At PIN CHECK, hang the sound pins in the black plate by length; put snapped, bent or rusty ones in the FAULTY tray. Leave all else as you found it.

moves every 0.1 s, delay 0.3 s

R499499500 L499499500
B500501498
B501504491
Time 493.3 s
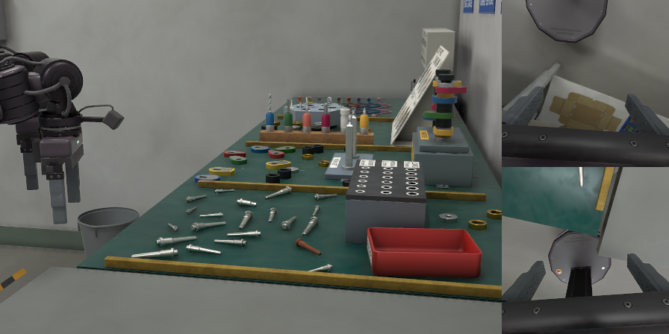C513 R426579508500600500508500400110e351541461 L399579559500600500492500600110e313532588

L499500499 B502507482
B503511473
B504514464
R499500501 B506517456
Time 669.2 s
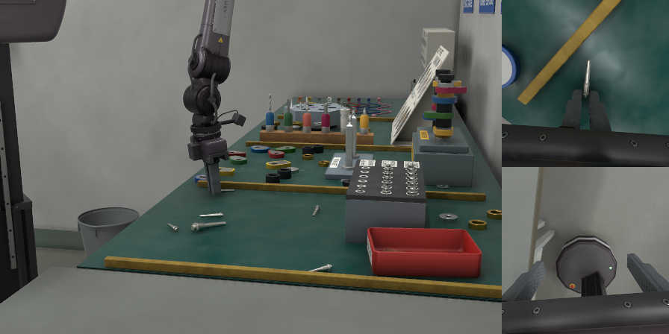C513 R381579451500600500401500487110e331541524 L482599610511599504545498411010e492457623

L521482478486488499500e490484508
L523483476486489500500
L523484477487489500500
L523484477487488500500
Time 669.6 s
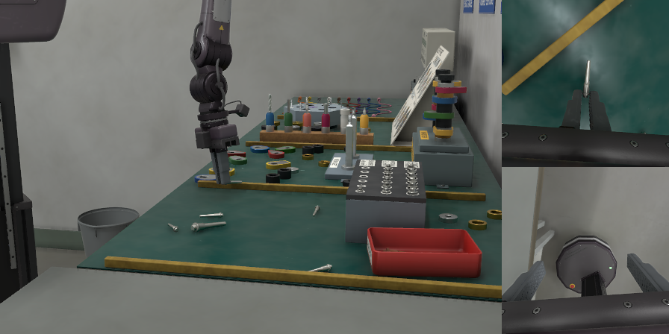C513 R381579451500600500401500487110e331540524 L490591603515598486561480423010e487448626

L524485477486488501500
L524486476486489502500
L524486476486490502500
L524486476486490502500
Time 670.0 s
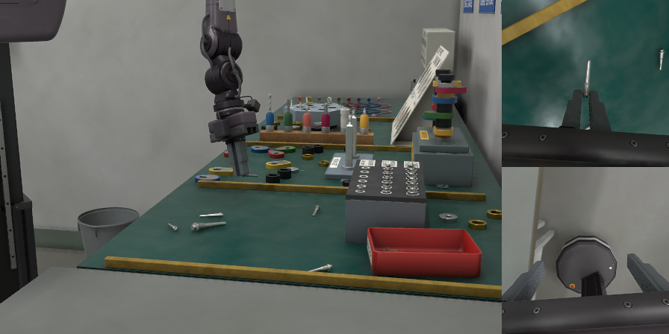C513 R381579451500600500401500487110e331540524 L499585593518594471572468438010e485445627

L523486477486489503500
L523487476486489504500
L524487476486490504500
L524487476486491504500
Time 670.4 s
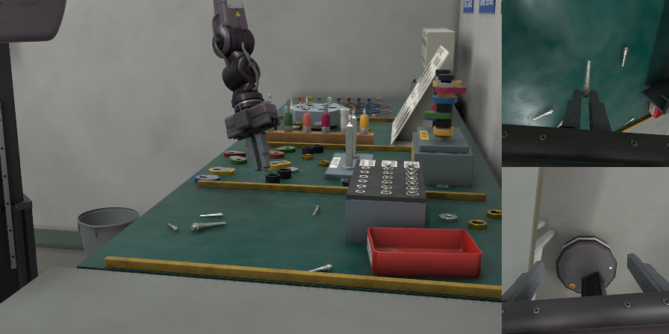C513 R381579451500600500401500487110e331540524 L510579582520587455582460459010e484445629

L524487476485491504500
L524488476485491505500
L524489476486492506500
L524488476486492506500
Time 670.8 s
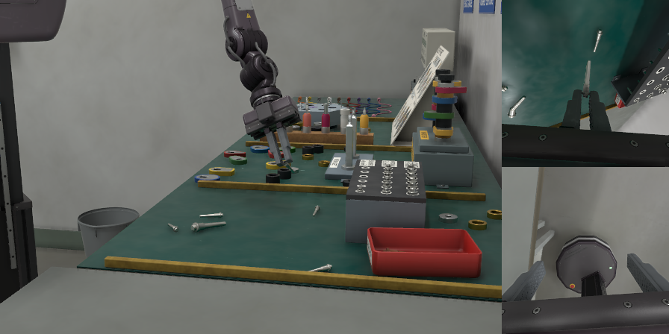C513 R381579451500600500401500487110e331540524 L522574572523577441589459481010e485448629

L524488476485492506500
L524489476485493507500
L524490475485493507500
L524490475485494507500
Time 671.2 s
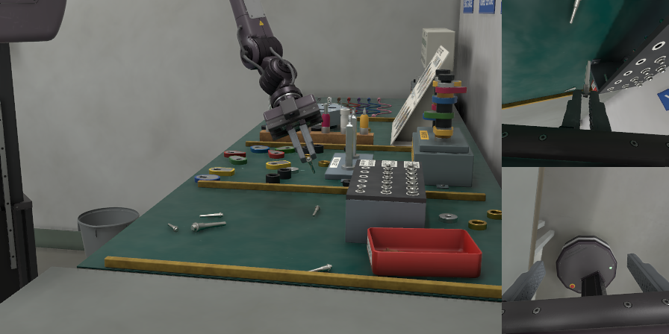C513 R381579451500600500401500487110e331540524 L533569561525565428594466502010e487455628

L524491476485494508500
L524493477485494508500
L522495479486495508500
L515499484488496507500
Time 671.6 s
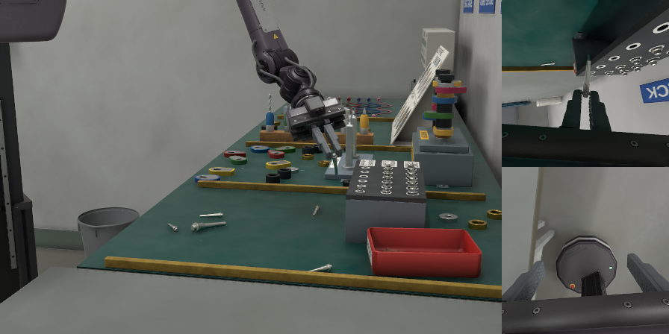C513 R381579451500600500401500487110e331540524 L544565549526550417596479518010e492463623

L508502491490497505500
L502501496494498503500
hold
hold
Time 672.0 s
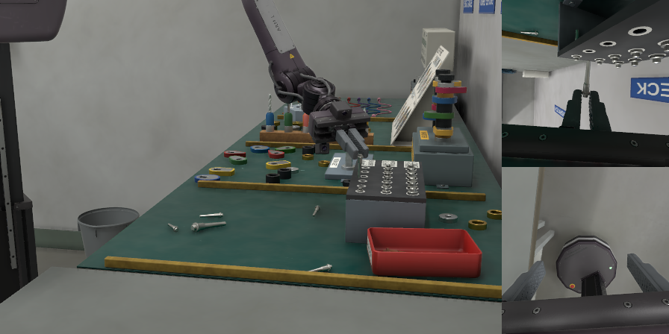C513 R381579450500600500401500487110e331540524 L555564540527534410596498528010e498476612

hold
L499502501
L499506501
L498510501
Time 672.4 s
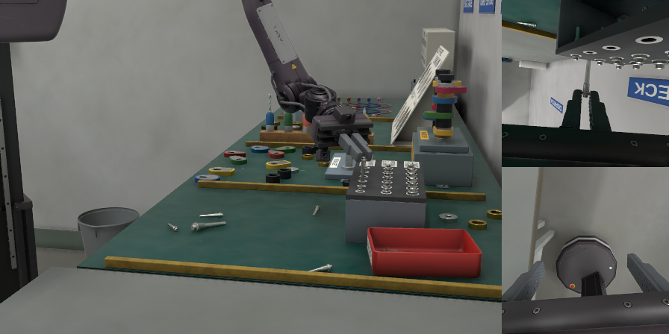C513 R381579451500600500401500487110e331540524 L555564539528531409596500529010e498477611

L498511502
L498511502
L498511502e501514488
L498511502
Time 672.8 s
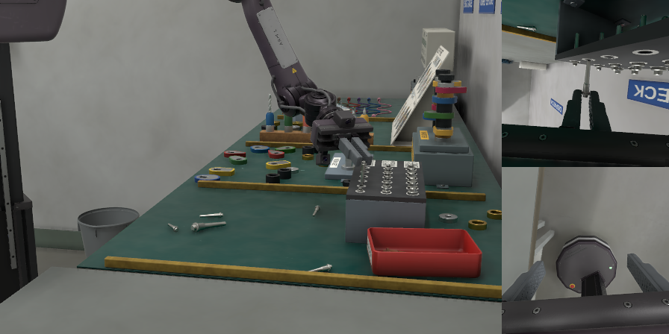C513 R381579451500600500401500487110e331540524 L555567539528531409596500529010e498480610

L498510501
L498509501
L498505501500500500510
L498502501500500500508
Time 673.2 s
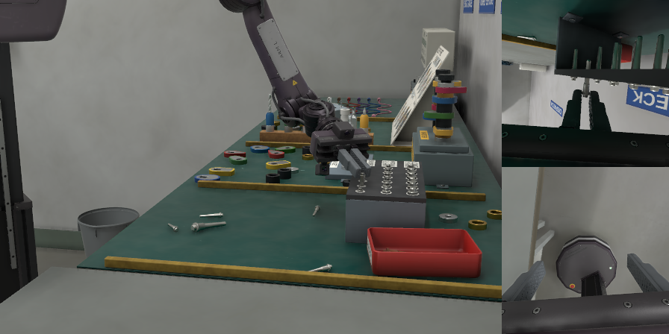C513 R381579451500600500401500487110e331540524 L555573540528531409596500529010e498487605

hold
hold
hold
hold
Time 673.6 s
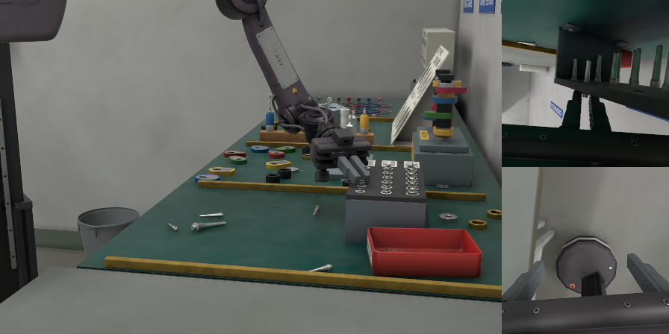C513 R381579451500600500401500487110e331540524 L555575540527531409596500529010e498489604

hold
hold
hold
L499493501505501499500
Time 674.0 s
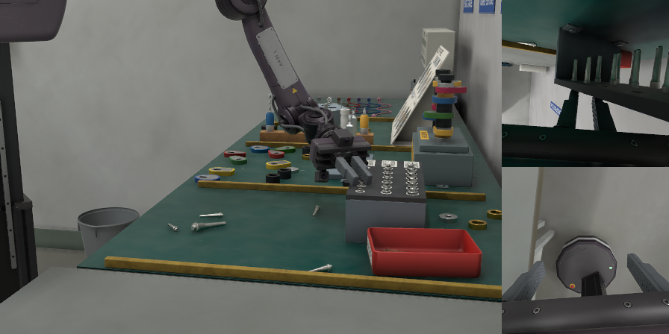C513 R381579451500600500401500487110e331540524 L555575540528531409596500529018e498489604

L499488503510502498500
L496483509514503498500
L491483516517504498509
L487488521517505499500
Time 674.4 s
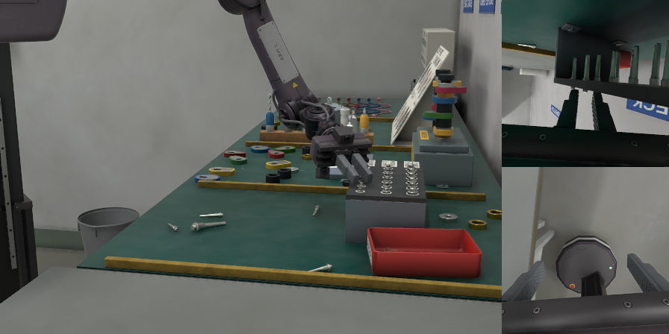C513 R381579451500600500401500487110e331540524 L555574541527536411596498528018e498486605

L486496524517506499500
L487502525517506499500
L488506525518506500500
L489509524518507500500
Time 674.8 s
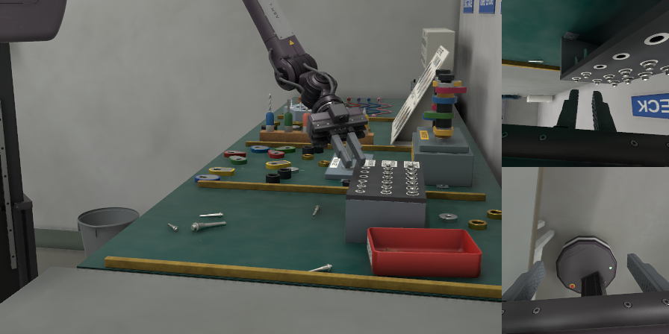C513 R381579451500600500401500487110e331540524 L552568548523555420597489521018e495468619

L489511523517507500500
L488513523517507500500
L488514523517508501500
L490514522516508501500
